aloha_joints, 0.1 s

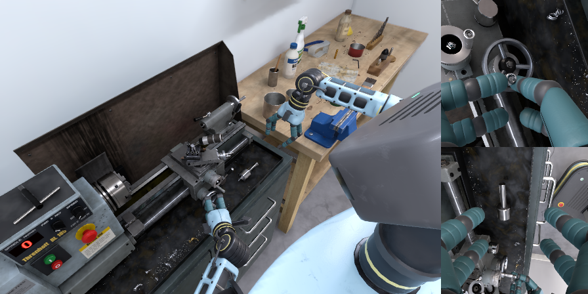R joints 68 51 -70 81 -91 80 4, 553 -251 192, 7 29 -96, -91 -37 -17, 56, tips 19 -36 131, 19 36 131, -19 36 131, -19 -36 131. L joints -4 23 -48 115 -36 -55 52, 453 60 94, 86 -11 -50, -48 19 -86, 0, tips 1 3 133, 19 -13 106, -19 -13 105, -19 13 106. Torso joints 866. Camera 35 206 857, 62 -28 -73, -43 -90 -3
[-0.076, 0.397, -0.842, 2.009, -0.634, -0.965, 0.902, 0.00, 0.001, 0.003, 0.133, 0.019, -0.013, 0.106, -0.019, -0.013, 0.105, -0.019, 0.013, 0.106, 1.191, 0.884, -1.217, 1.416, -1.587, 1.390, 0.067, 0.50, 0.019, -0.036, 0.131, 0.019, 0.036, 0.131, -0.019, 0.036, 0.131, -0.019, -0.036, 0.131, 0.866]

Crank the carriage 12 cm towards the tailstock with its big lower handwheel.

[-0.070, 0.396, -0.847, 2.019, -0.631, -0.978, 0.897, 0.00, 0.000, -0.005, 0.130, 0.019, -0.014, 0.106, -0.019, -0.013, 0.105, -0.019, 0.012, 0.105, 1.191, 0.886, -1.217, 1.418, -1.586, 1.390, 0.067, 0.50, 0.019, -0.036, 0.131, 0.019, 0.036, 0.131, -0.019, 0.036, 0.131, -0.019, -0.037, 0.131, 0.866]
